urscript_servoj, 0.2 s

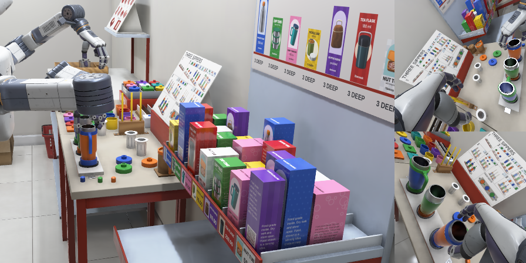R joints 97 36 -90 141 61 -78 78, 375 -28 1001, 0 0 -100, 85 52 0, 67, tips 15 6 124, 24 88 126, 6 88 125, -10 40 64, -21 39 58. L joints 100 79 -65 116 108 -83 1, 434 309 1163, 0 0 -100, -76 65 0, 58, tips 15 -10 125, 24 -83 125, 6 -83 126, -10 -40 66, -21 -39 60. Torso joints 668. Base. Camera 228 -1577 1471, 32 90 -29, 95 -32 5
servoj([1.7012, 0.6290, -1.5789, 2.4589, 1.0585, -1.3681, 1.3578]) # right
rq_move(76) # right
set_thumb([0.015, 0.006, 0.124]) # right
set_index([0.024, 0.088, 0.126]) # right
set_middle([0.006, 0.088, 0.125]) # right
set_ring([-0.010, 0.040, 0.064]) # right
set_little([-0.021, 0.039, 0.058]) # right
servoj([1.7454, 1.3858, -1.1297, 2.0171, 1.8838, -1.4566, 0.0222]) # left
rq_move(101) # left
set_thumb([0.015, -0.010, 0.125]) # left
set_index([0.024, -0.083, 0.125]) # left
set_middle([0.006, -0.083, 0.126]) # left
set_ring([-0.010, -0.040, 0.066]) # left
set_little([-0.021, -0.039, 0.060]) # left
set_torso([0.668])
set_base([0.000, 0.000, 0.0000])

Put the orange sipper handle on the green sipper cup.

servoj([1.7476, 0.6672, -1.5220, 2.4116, 1.1660, -1.3547, 1.2682]) # right
set_index([0.024, 0.088, 0.125]) # right
set_ring([-0.010, 0.040, 0.065]) # right
set_little([-0.021, 0.039, 0.059]) # right
servoj([1.7457, 1.3840, -1.1298, 2.0171, 1.8829, -1.4571, 0.0238]) # left
rq_move(102) # left
set_middle([0.006, -0.083, 0.125]) # left
set_ring([-0.010, -0.040, 0.065]) # left
set_little([-0.021, -0.039, 0.059]) # left
